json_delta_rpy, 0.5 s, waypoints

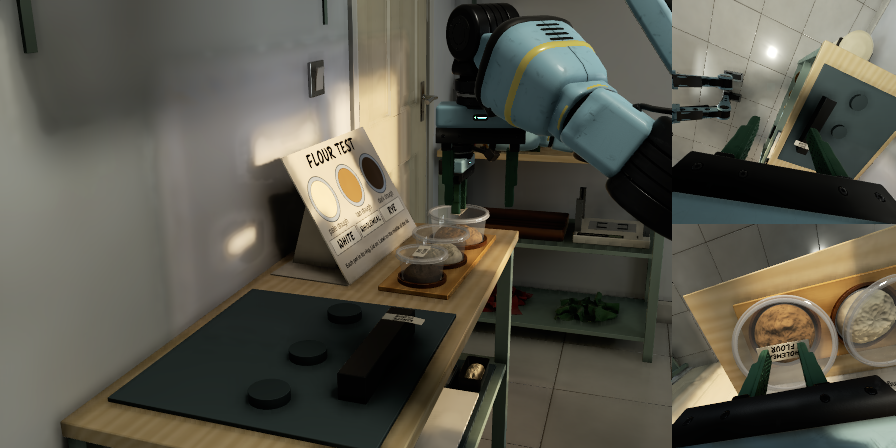R 586 -545 899, -1 0 -100, 20 98 0, 37. L 516 219 1123, 0 0 -100, 100 0 0, 66. Base. Camera 487 1179 1370, 22 -93 -28, -98 -22 -3

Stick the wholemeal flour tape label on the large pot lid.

{"right": {"position": {"x": 1.6, "y": 1.9, "z": -6.1}, "rotation": {"roll": -0.1, "pitch": 0.2, "yaw": 0.0}}, "left": {"position": {"x": 0.5, "y": -0.7, "z": -0.2}}, "base": {"forward": 0.0, "left": 0.2, "turn_left": 0.0}}
